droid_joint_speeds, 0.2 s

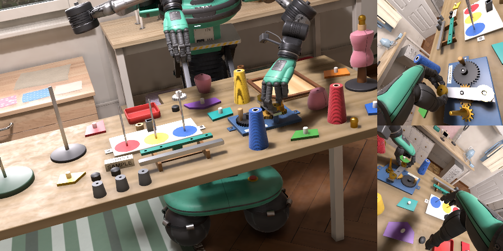R joints 89 51 -70 129 57 -92 72, 452 -95 205, 1 -1 -100, 100 0 1, 96, tips 15 -12 123, 21 106 124, 4 106 125, -13 107 122, -28 104 102. L joints 70 21 -47 58 67 -67 -29, 664 131 67, 0 0 -100, -65 76 0, 20, tips 16 -31 124, 24 -66 125, 5 -66 125, -10 -40 62, -21 -39 56. Torso joints 224. Camera 2001 -186 671, -91 4 -42, 11 98 -14

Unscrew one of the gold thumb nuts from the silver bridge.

[0.00, 0.01, 0.00, 0.00, 0.00, 0.00, 0.00, 0.00, 0.000, 0.000, 0.000, 0.000, 0.000, 0.000, 0.000, 0.000, 0.000, 0.000, 0.000, 0.000, 0.000, 0.000, 0.000, -0.34, 0.10, 0.01, 0.89, -1.57, -0.02, 2.68, 0.94, 0.000, -0.012, -0.005, -0.001, 0.010, -0.002, 0.000, 0.003, 0.000, 0.000, 0.000, -0.006, 0.000, -0.005, -0.009, 0.000]
